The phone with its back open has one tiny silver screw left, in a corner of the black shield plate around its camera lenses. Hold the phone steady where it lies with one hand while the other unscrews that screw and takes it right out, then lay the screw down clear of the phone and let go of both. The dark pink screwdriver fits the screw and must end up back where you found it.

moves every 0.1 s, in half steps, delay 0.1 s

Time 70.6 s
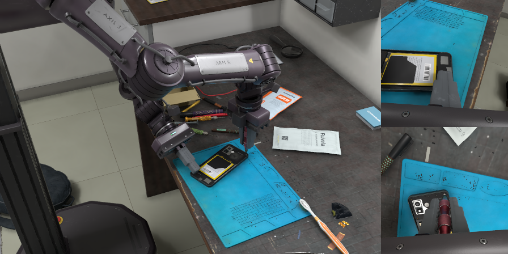C538 R531706490500600500565500424015e478616442 L497713473558551437427500432000e424632568

R498494502
R498490504
R496488502
hold
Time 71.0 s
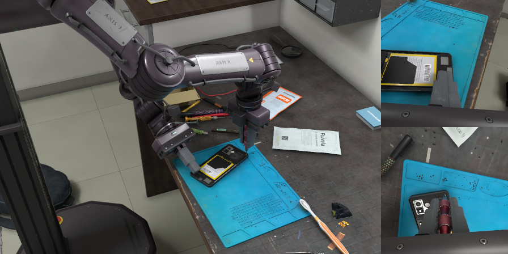C538 R531705491500600500565500424015e478616441 L497713473558551437427500432000e424632568

R498496500500498500500
hold
hold
hold
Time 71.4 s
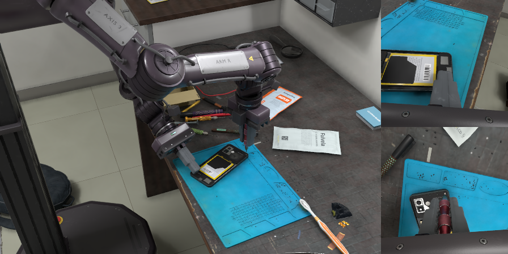C538 R531704490500600500566500425015e478616441 L497713473558551437427500432000e424632568

R498498500500546500500
R498498500500592500500
R496500500500606500500e481524514
R498500500500606500500
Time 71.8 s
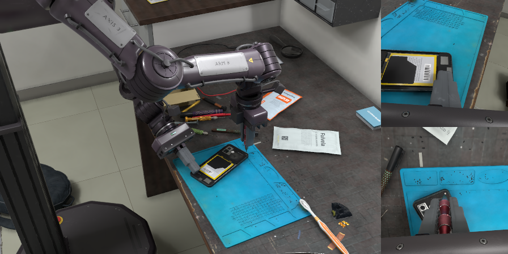C538 R531704491500600500527500404015e476619442 L497713473558551437427500432000e424632568

R496500500500608500500
R498498498500608500500
R496498500500606500500
R498498500500606500500
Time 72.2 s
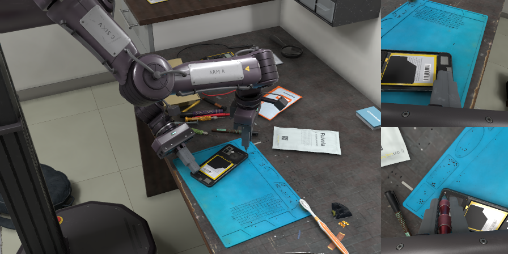C538 R531704490500600500448500415015e472624444 L497713473558551437427500432000e424632568

R498498500500608502500e478522524
R498498500500608502500
R496500500500608500500
R498498500500606500500
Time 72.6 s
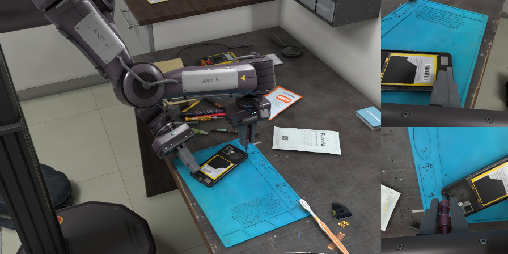C538 R531704490500600500402500480015e466629449 L497713473558551437427500432000e424632568

R498498500500606500500
R498498502500606500500
R496498502500608500500
R496498502500606500500
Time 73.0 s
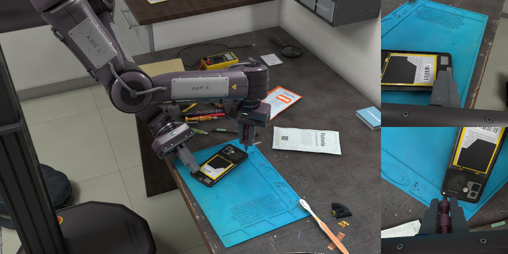C538 R531704490500600501419500558015e459633455 L497713473558551437427500432000e424632568

R496498500500606500500
R498498502500606500500
R498498502500606500500
R500498500500606500500
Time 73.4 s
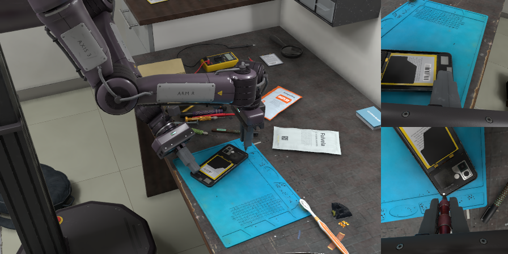C538 R530704491500600500488500599015e451637460 L497713473558551437427500432000e424632568

R500498502500606500500
R498498502500606500500
R500498502498606500500
R500500500498606500500
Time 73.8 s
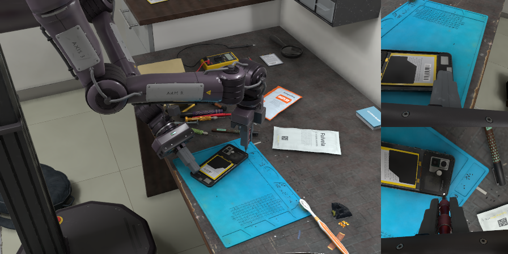C538 R530704491500600500564500576015e446639464 L497713473558551437427500432000e424632568

R500498500500606498500
R498498500500606498500
R500498500500606500500
R500498500500606500500
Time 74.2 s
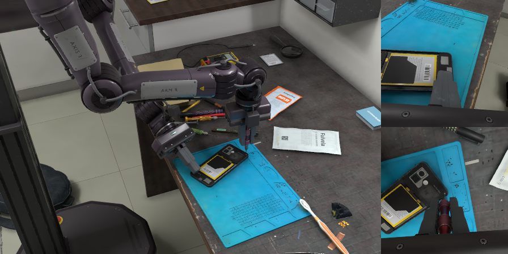C538 R531704491500600500600500505015e444639466 L497713473558551437427500432000e424632568

R500498500500606500500
R498498500500606500500
R498498502498606500500
R500500500498606500500e511496511
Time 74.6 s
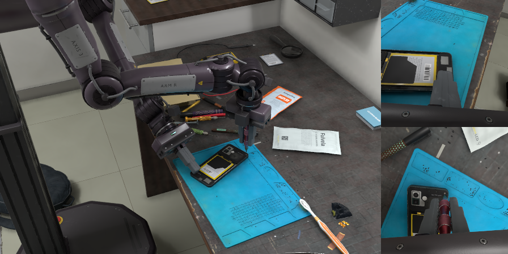C538 R531704491500600501572501431015e444639470 L497713473558551437427500432000e424632568

R500500498500606500500
R498500498500600500500e519490532
R496500500498562500500
R498500502
